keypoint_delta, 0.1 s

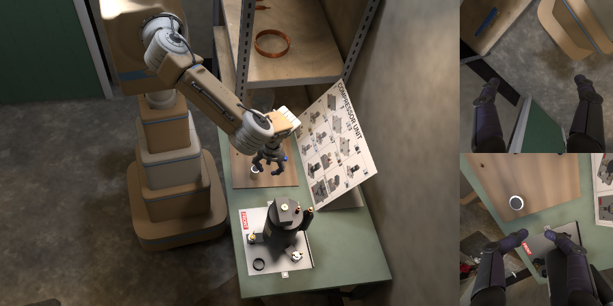R 182 1237 734, 0 100 -1, 96 0 -29, 27, tips 0 -22 146, 0 21 146. L -272 1454 1390, 5 100 8, -49 9 -87, 126, tips 0 74 146, 0 -73 147. Base. Camera 2181, 3 84 55, 100 -4 0

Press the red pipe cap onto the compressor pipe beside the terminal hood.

R499512509499499501500499503t500500500i500501500 L500500500500500500500500500t500501500i500500500 B500500500
